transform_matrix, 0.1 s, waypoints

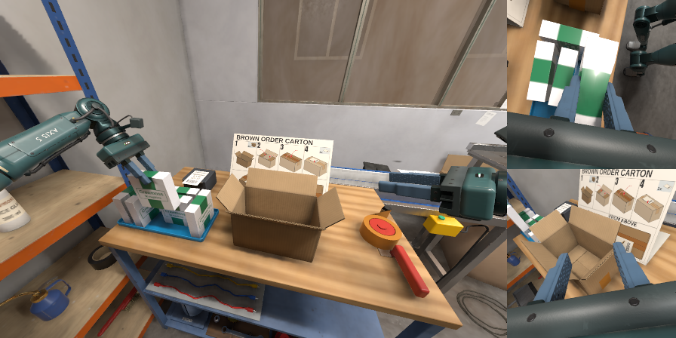R 443 -229 311, 64 68 -35, 72 -70 -4, 54. L 494 373 236, -4 -53 -85, -100 7 0, 27. Base. Head 8 30. Camera 119 13 506, 86 12 -50, 14 -99 0
right matrix: 0.271 0.716 0.644 0.443 0.219 -0.697 0.683 -0.229 0.937 -0.044 -0.346 0.311; gripper: 0.054
left matrix: -0.063 -0.997 -0.037 0.494 -0.846 0.073 -0.528 0.373 0.530 -0.002 -0.848 0.236; gripper: 0.027
base: 0.000 0.000 0.000
head: 0.139 0.523

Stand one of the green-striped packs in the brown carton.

right matrix: 0.276 0.743 0.609 0.457 0.273 -0.669 0.692 -0.255 0.922 -0.025 -0.387 0.269; gripper: 0.014
left matrix: -0.067 -0.997 -0.035 0.494 -0.862 0.075 -0.502 0.369 0.503 -0.004 -0.864 0.292; gripper: 0.026
head: 0.122 0.522
